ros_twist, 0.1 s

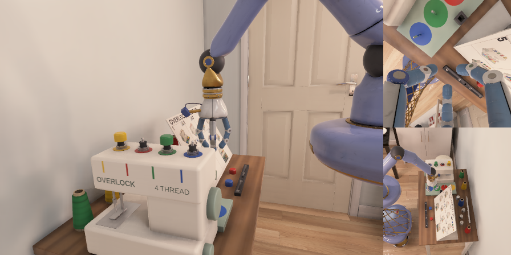R 503 60 191, 0 0 -100, 22 -97 0, 36, tips 0 -26 146, 22 13 146, -23 14 147. Base. Camera 325 742 414, 33 -91 -23, -94 -33 -4

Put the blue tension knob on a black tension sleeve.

twist: {linear: {x: -0.040, y: -0.180, z: -0.131}, angular: {x: 0.01, y: 0.00, z: 0.54}}
gripper: {position: 0.036}
thumb: {thumb_x: 0.000, thumb_y: 0.000, thumb_z: 0.000}
index: {index_x: 0.000, index_y: 0.000, index_z: 0.000}
middle: {middle_x: 0.000, middle_y: 0.000, middle_z: 0.000}
cmd_vel: {linear: {x: 0.000, y: 0.000}, angular: {z: 0.00}}
